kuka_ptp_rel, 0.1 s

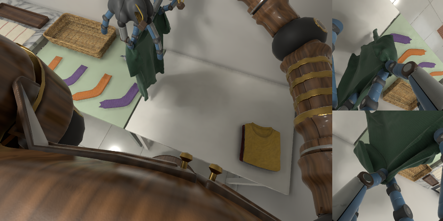R joints -4 81 -68 71 78 -81 -18, 720 316 473, 8 43 -90, 0 90 43, 0, tips 0 -12 183, 118 0 176, 1 6 182, -116 0 177. L joints 68 109 -85 131 110 -91 60, 474 315 491, -13 14 -98, -99 3 13, 0, tips 0 7 180, 115 0 177, -3 -12 183, -115 0 177. Torso joints 494. Base. Camera 94 26 915, 38 15 -91, 37 -93 0

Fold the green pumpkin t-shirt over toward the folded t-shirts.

; hold
